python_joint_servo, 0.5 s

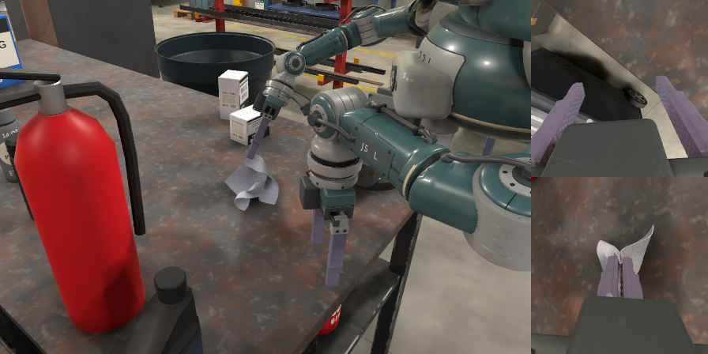R joints 30 73 -50 97 97 -38 16, 388 -267 972, 46 45 -76, -3 -85 -52, 3. L joints 72 39 -78 110 77 -95 69, 317 135 1011, 0 0 -100, 0 -100 0, 80. Torso joints 666. Camera 467 591 1440, -11 -84 -53, -99 13 1
right.servo_j([0.518, 1.273, -0.877, 1.698, 1.688, -0.666, 0.282])
right.gripper.move(0.003)
left.servo_j([1.249, 0.686, -1.367, 1.917, 1.337, -1.650, 1.196])
left.gripper.move(0.080)
torso.move(0.666)

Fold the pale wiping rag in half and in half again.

right.servo_j([0.424, 1.109, -0.746, 1.128, 2.147, -0.924, -0.403])
right.gripper.move(0.005)
